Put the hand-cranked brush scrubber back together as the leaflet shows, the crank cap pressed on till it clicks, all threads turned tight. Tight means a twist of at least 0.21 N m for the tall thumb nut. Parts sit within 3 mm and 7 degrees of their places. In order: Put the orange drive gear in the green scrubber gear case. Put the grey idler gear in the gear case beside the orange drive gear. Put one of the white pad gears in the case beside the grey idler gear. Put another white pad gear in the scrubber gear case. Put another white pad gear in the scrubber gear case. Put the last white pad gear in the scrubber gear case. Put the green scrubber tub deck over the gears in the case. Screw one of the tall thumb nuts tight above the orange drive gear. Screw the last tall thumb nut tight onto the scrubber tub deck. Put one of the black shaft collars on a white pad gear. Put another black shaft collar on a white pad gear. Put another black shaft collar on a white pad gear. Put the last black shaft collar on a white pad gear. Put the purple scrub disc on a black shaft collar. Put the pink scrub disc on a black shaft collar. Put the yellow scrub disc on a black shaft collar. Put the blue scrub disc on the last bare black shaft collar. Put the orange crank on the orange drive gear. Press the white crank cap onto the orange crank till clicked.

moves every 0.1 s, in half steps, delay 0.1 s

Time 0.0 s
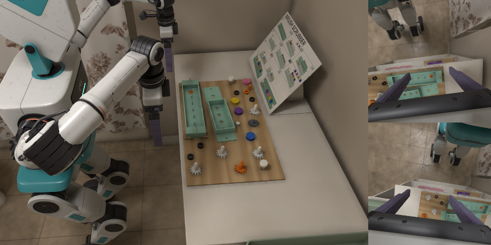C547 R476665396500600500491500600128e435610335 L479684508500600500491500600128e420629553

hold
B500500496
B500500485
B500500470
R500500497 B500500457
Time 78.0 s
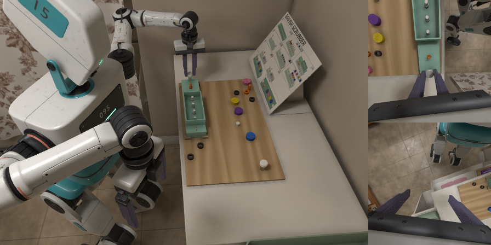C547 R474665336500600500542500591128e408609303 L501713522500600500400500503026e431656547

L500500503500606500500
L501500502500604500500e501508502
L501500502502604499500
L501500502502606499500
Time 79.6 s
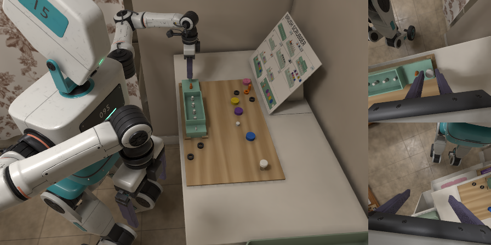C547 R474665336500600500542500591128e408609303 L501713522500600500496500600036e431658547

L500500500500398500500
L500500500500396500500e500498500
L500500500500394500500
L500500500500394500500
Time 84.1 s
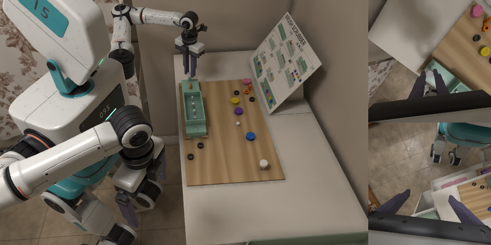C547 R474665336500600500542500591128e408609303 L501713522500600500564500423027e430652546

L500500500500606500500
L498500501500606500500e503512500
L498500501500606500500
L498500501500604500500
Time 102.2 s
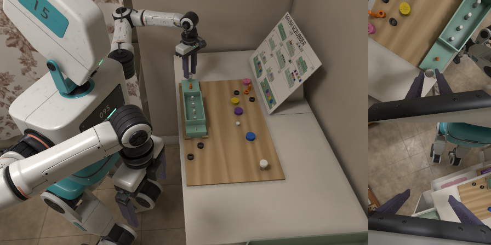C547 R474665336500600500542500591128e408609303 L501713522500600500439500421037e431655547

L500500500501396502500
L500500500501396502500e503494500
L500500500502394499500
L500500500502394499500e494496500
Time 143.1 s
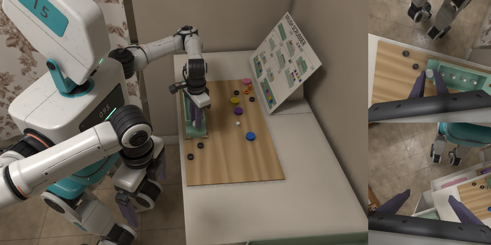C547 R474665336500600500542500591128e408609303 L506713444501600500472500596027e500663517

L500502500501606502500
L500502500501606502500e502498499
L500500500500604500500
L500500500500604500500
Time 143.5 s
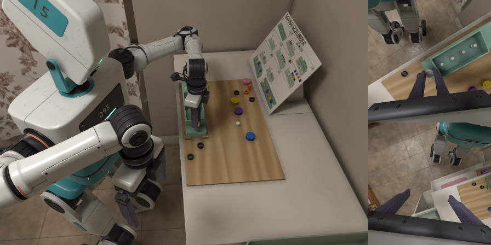C547 R474665336500600500542500591128e408609303 L506713444500600500549500587027e500663517

L500500500500606500500
L500500500500598500510
L500500500500560500500
L500500500500522500500
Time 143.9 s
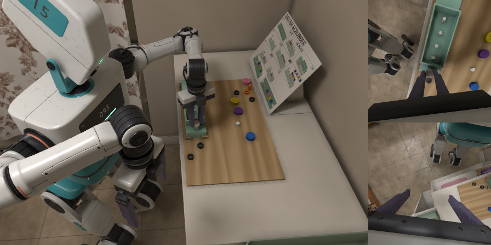C547 R474665336500600500542500591128e408609303 L506714444500600500592500539027e500664517

hold
hold
hold
L500500500500492500500
L500500500500456500500
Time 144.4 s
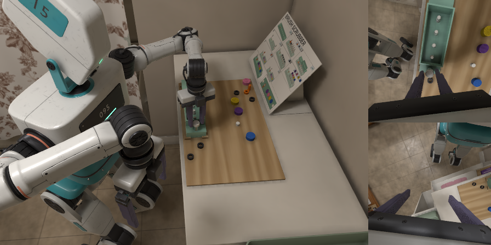C547 R474665336500600500542500591128e408609303 L506714444500600500593500537037e500664517

L500500500500416500500e500494500
L500500500500398500500
L500500500500394500500
L500500500500394500500
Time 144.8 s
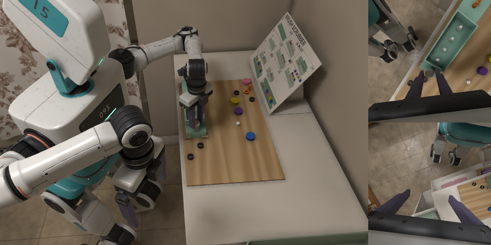C547 R474665336500600500542500591128e408609303 L507713444500600500554500584037e500663517

L500500500500396500500
L500500500500396500500
L500500500500394500500e500494500
L500500500500394500500
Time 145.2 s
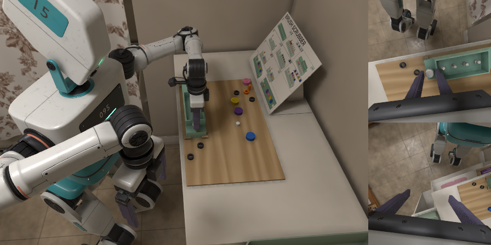C547 R474665336500600500542500591128e408609303 L507714444500600500477500597037e500663517

L500500500500394500500
L500502500500396500500
L500500500500396500500
L500500500500394500500e498492504
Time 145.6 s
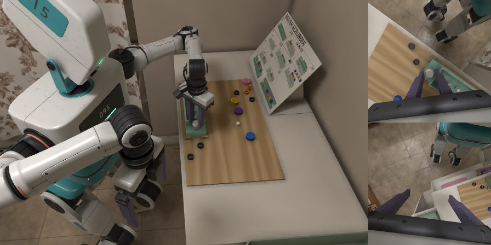C547 R474665336500600500542500591128e408609303 L507714444500600501420500560037e500663517

L500500500499394498500
L500500500499396498500
L500500500500396500500
L500500500500394500500
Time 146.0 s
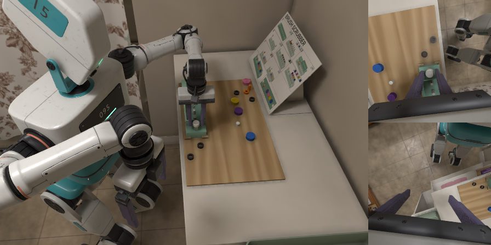C547 R474665336500600500542500591128e408609303 L507714445500600500403500475037e500662518

L499500498500394500500
L500500500500396500500
L500500500500396500500e500492500
L500500500500394500500
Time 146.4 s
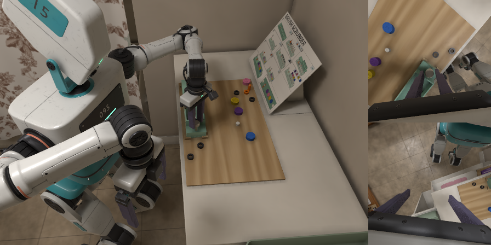C547 R474665336500600500542500591128e408609303 L507714444500600500442500419037e500662517

L500500500500394500500
L500500500500394500500
L500500500502396499500
L500500500502396499500
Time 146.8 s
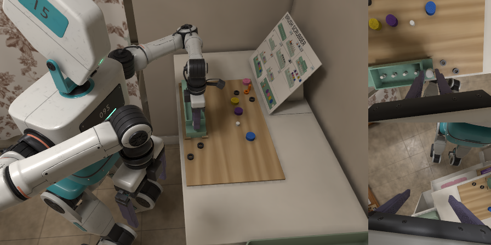C547 R474665336500600500542500591128e408609303 L506714444500600500528500404037e500661518

L500500500500394500500
L500500500500394500500e500492500
L500500500500402500500
L500500500500440500500
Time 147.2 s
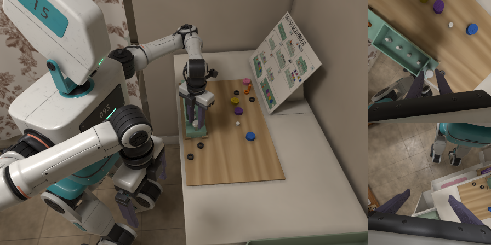C547 R474665336500600500542500591128e408609303 L507714444500600500588500452037e499660518

L500500500500480500500
hold
L500500500500500500463
hold
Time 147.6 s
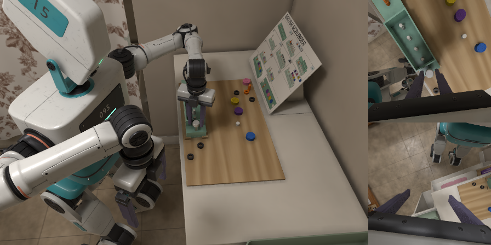C547 R474665336500600500542500591128e408609303 L507714444500600500595500468037e499660518

hold
hold
hold
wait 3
L500500500500542500500
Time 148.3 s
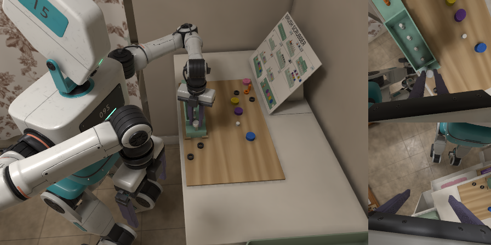C547 R474665336500600500542500591128e408609303 L506714444500600500595500468026e499660518

L500500500500586500500
L500500500500600500500
L500500500500600500500
L500500500500600500500
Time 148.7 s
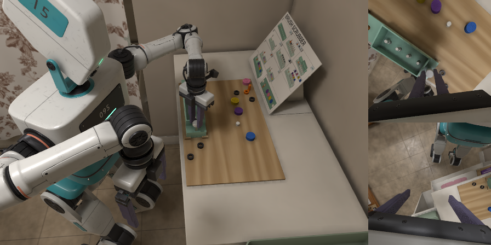C547 R474665336500600500542500591128e408609303 L507714444500600500561500421026e499661518

L500500500500600500500e500496500
L500500500500602500500
L500500500500602500500
L500500500500600500500
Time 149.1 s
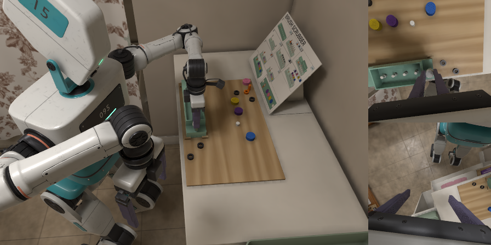C547 R474665336500600500542500591128e408609303 L507714444500600500489500401026e499661518

L500500500500600500500
L500500500500602500500
L500500500500602500500
L500500500500600500500e500494497
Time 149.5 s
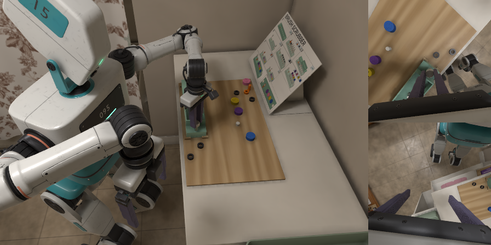C547 R474665336500600500542500591128e408609303 L507714444500600500423500436026e499662518

L500500500500600500500
L500500500500600500500
L500500500500600500500
L500500500500602500500
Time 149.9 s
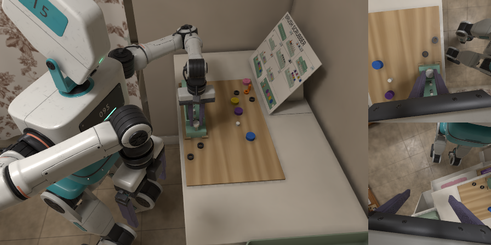C547 R474665336500600500542500591128e408609303 L507714444500600500400500506026e499662518

L500500500500602500500
L500500500500602500500
L500500500500604500500
L500500500500604500500
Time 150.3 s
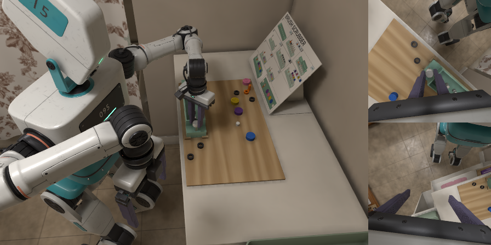C547 R474665336500600500542500591128e408609303 L507714444500600500425500566027e499663518

L500500500502602499500e503496495
L500500500502602499500
L500500500500596500500
L500500500500560500500
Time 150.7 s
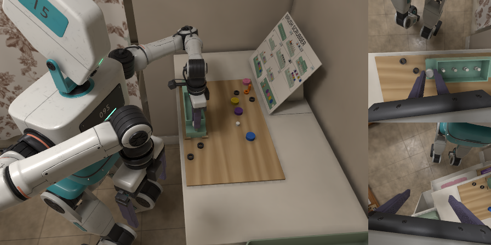C547 R474665336500600500542500591128e408609303 L507714444500600500492500600028e500663517

L500500500500524500500
hold
hold
L498500501501500502510
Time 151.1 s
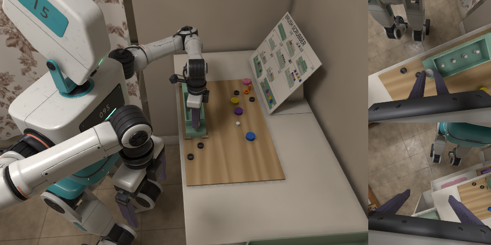C547 R474665336500600500542500591128e408609303 L507714444500600500519500598026e500663517

L498500501501500502490
L498500501500500500490
L498500501500500500490
L500500500500500500464
